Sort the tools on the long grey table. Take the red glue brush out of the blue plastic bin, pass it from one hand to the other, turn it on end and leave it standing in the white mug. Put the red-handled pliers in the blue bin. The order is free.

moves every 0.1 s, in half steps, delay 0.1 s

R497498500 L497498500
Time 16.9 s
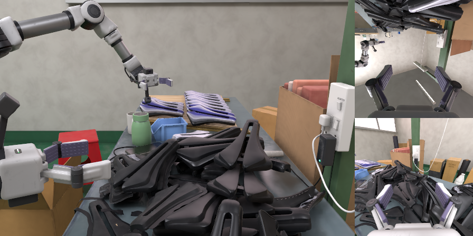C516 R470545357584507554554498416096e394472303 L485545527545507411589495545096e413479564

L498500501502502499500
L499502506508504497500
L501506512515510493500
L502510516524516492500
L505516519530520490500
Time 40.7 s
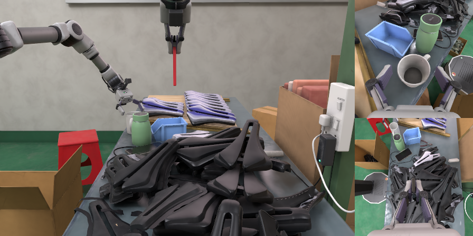C516 R500507450498583556600500504007e424459402 L451589584549557434420500440096e385497587

L508538484
L503524488
L502510493
hold
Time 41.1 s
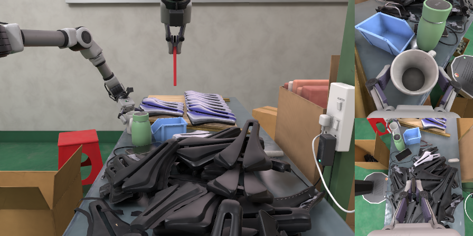C516 R500507450498583556600500504007e424459402 L454598581550557434420500440096e394503583

hold
L496496498501500502460
L496496498501500502460
L496496498500500500460
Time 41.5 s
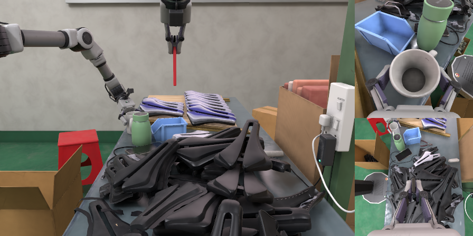C516 R500507450498583556600500504007e424459402 L454598581550557435420500440095e395503582

L499496498500500500460
L499496498500500500490
L499496498500500500490
L498496497500500500490
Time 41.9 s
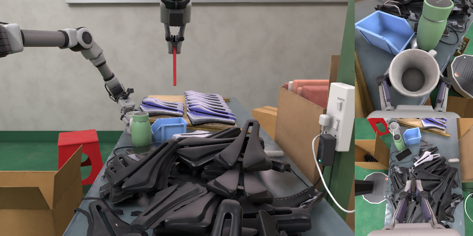C516 R500507450498583556600500504007e424459402 L454598581549557435420500440077e395503582

hold
L498496497
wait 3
L498488497
L498478497
L499456498
L501434494500502497500
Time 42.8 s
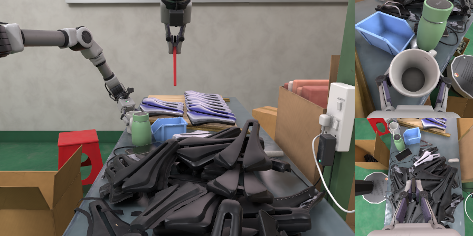C516 R500507450498583556600500504007e424459402 L454597581549558435420500440077e393502583

L507410487499510498500
L515396476500518500500
L522388466500524500500
L528386458500528500500
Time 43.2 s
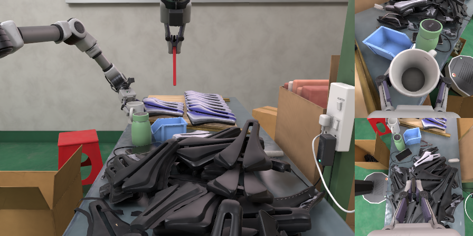C516 R500506450498583556600500504007e424459402 L456583579546558432417500444077e385493587

L533386454497532500500
L535386453498534501500
L533388452499532498500
L531396446499528498500
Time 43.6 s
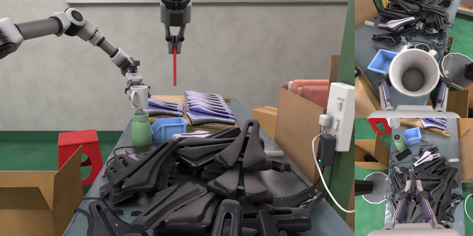C516 R500507450498583556600500504007e424459402 L462563572532558425408500461077e388483584

L528418431499518498500
L524446413
L520474394500498500500
L518490383500492500500
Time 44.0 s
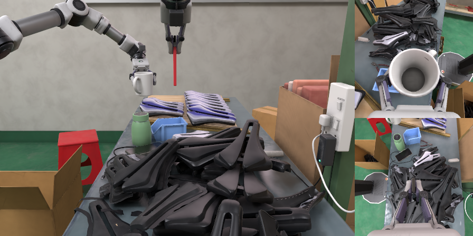C516 R500507450498583556600500504007e424459402 L468547560522558421404500474077e393473577

L516500377500488500500
L515502375498488501500
L516504377497488500500
L516504379499488498500
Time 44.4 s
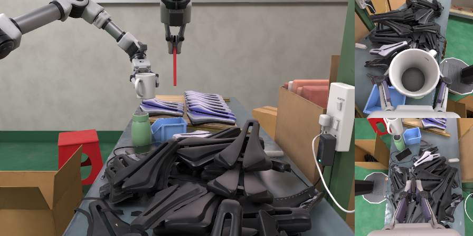C516 R500507450498583556600500504007e424459402 L472547537526558423405500468077e397465572

L517504378500486500500
L515502378500486500500
L516504377500486500500
L515504378500486500500
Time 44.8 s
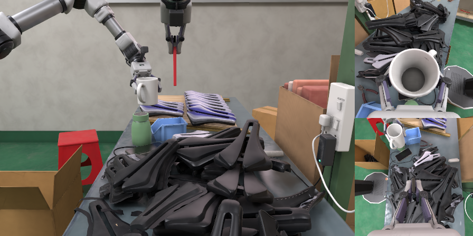C516 R500507450498583556600500504007e424459402 L476548514532558425408500461077e405457559

L519504380500486500500
L520504381500486500500
L528502382499482498500
L538498385499478498500
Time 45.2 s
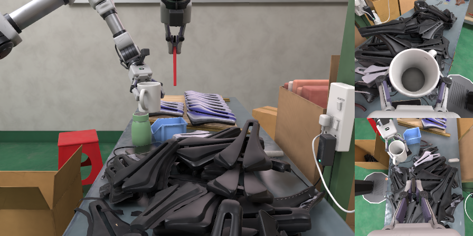C516 R500507450498583556600500504007e424459402 L480549491538558428412500453077e416451537

L546494389500476500500
L549494389500474500500
L551492390500472500500
L553492391499472498500
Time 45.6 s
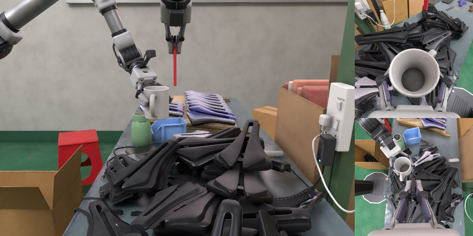C516 R500507450498583556600500504007e424459402 L489549470548558434420500440077e423448507

L551492395499472498500
L546494402499474498500
L536494422500480500500
L524494446500486500500
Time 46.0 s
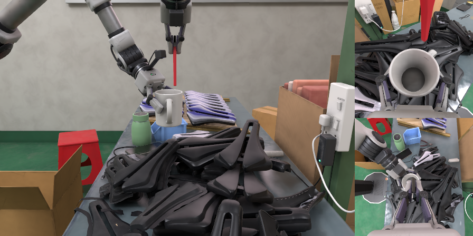C516 R500507449498583556600500504007e424459402 L499548450559558444431500427077e422450479

L512496473
L501498492499496498500
hold
hold
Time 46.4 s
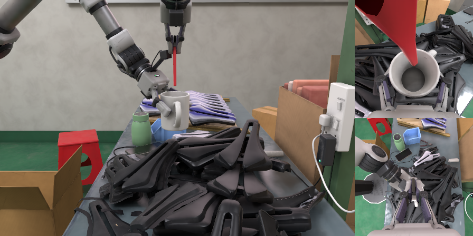C516 R500507449498583556600500504007e423459402 L502547443563558448436500423077e420453471

hold
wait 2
L500498503
L500500503
hold
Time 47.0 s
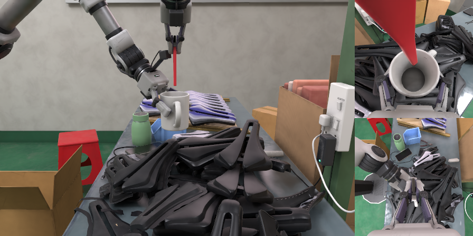C516 R500507449498583556600500504007e423459402 L502547443563557448436500423077e420453471

hold
hold
R494508499
R493522498
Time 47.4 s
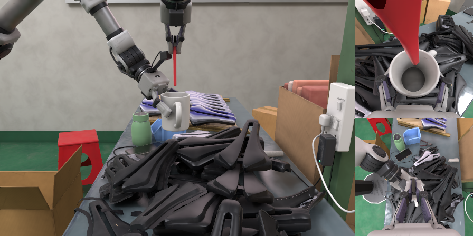C516 R500507449498583556600500504007e424459402 L503548443563557448436500423077e420453471

R493544498
R496560498
R496572498
R496576498502500499500
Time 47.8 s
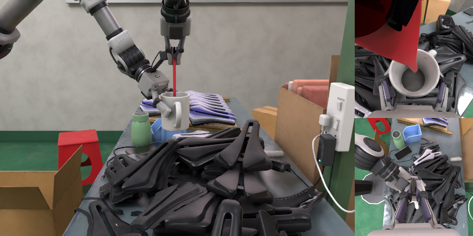C516 R500516449497583556600500504007e424460403 L502548443563557448436500423077e420453471

R496572498
R496562498
R496550498
R494538499
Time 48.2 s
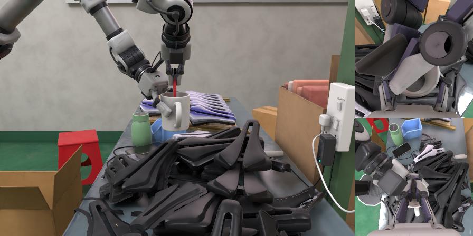C516 R500529449498582557600500504007e425463403 L503548443563557448436500423077e420453471

R494526499
R494514499
R497504500500500500500
hold
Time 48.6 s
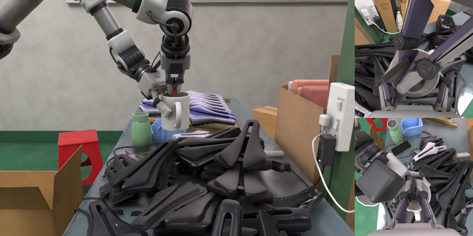C516 R500534449498582557600500504007e426465403 L503548443563557448436500423077e420453471

hold
hold
R494498499500500500520
hold
hold
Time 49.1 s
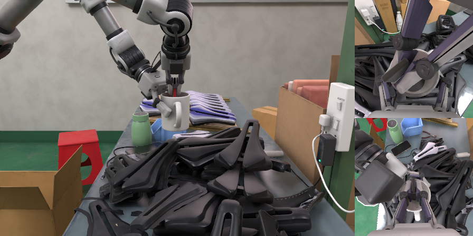C516 R500534449497582557600500504010e426466403 L503548443563557448436500423077e420453471

hold
R497496500
R496490495
R497478490
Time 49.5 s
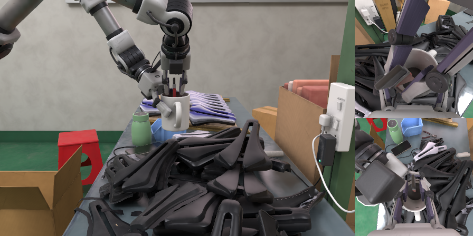C516 R500534449497582557600500504028e426466404 L503548443563557448436500423077e420453471

R497460482
R496444475 L494496502
R497432467 L491494515500502500500
R498426458500500500540 L484492532
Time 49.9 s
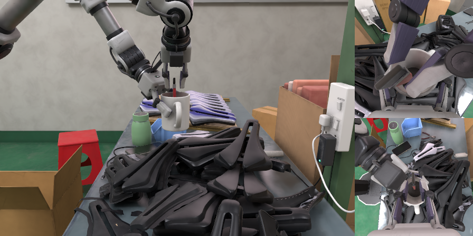C516 R500528446498582557600500504028e425462402 L502548443563557448436500423077e420453471

R497426447500500500540 L475488562500506500500
R493428435500500500540 L464486588500508500500
R483442419500500500540 L458484606500512500500
R476458413500500500529 L457484611500512500500
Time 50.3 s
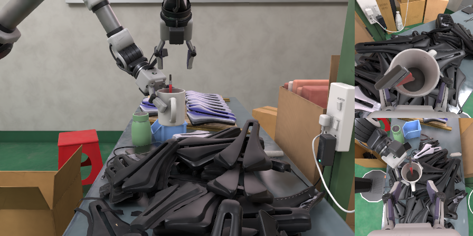C516 R500515437498582557600500504068e423456396 L499546453562557446434500425077e421449482

R471472406 L455486613500512500500
R470480409 L454490614501512502500
R477488427 L452498615501512502500
R484492449 L454506614500514500500
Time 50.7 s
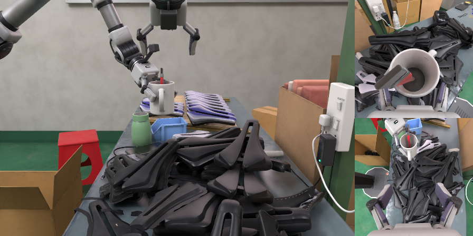C516 R496508420498582557600500503096e419446385 L491544474557557441428500431077e420444509

R490496475 L452514615500514500500
L452516615500516500500
L451516616503516500500
L449516615503516500500
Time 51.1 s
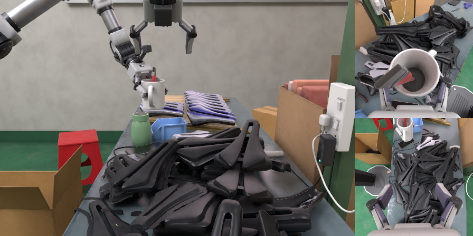C516 R494507413498582557600500504096e418444381 L482546496551557435422500438077e413449540

L450516612503514500500
L453516612500514500500
L453516612500514500500
L452516615501516502500
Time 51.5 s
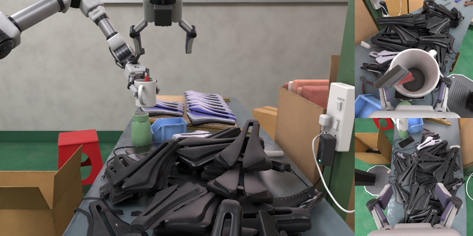C516 R494507414498582557600500504096e418444381 L473550517545557431416500446077e398459566

L451516616503516500500
L449516615503516500500
L450516612503514500500
L449518615501514502500
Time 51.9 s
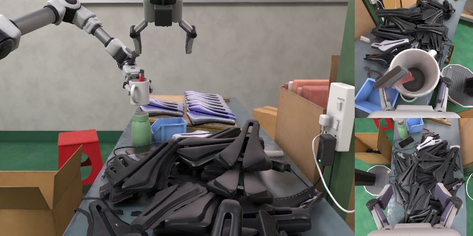C516 R494507414498582557600500504096e418445381 L465553539537557426411501455077e383472582

L451522611501512502500
L456528604501508502500
L467548591501496502500
L480568579503482500500
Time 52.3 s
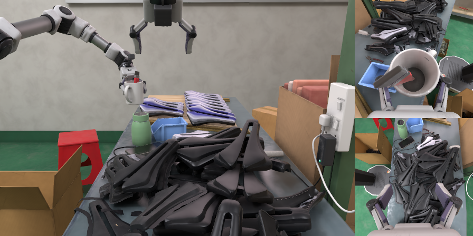C516 R494507414498582557600500504096e418445381 L457558560531557424408500462077e375483589

L492588565503468500500
L497598558503462500500
L498602550501460502500
L499600544501464502500
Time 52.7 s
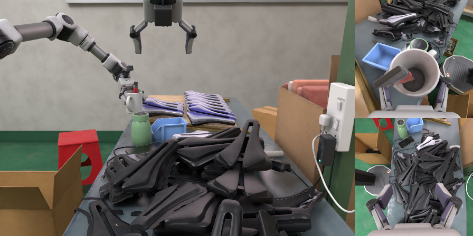C516 R494507414498582557600500504096e418445381 L455573574543557430415500448077e375490590

L500590530503474500500
L499580518503486500500
L499560506503494500500
L497546500
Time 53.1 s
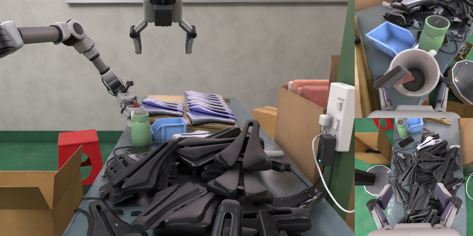C516 R494507414498582557600500504096e418445381 L455591580555557438425500434077e386497587

L497528500
L496516498
hold
L496500498
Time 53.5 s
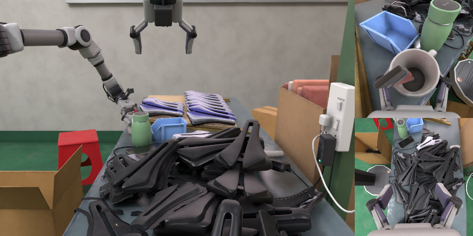C516 R494507414498582557600500504096e418444381 L455598580555557439426500433077e393501584

hold
hold
hold
L498502497501500502519
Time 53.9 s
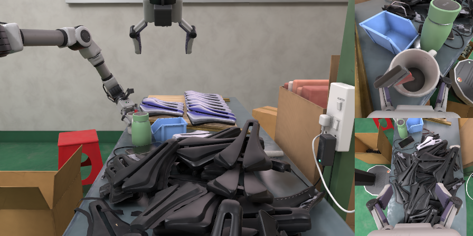C516 R494507413498582557600500504096e418445381 L455598580555557439426500433077e393501583

hold
L499500498
hold
L497492500
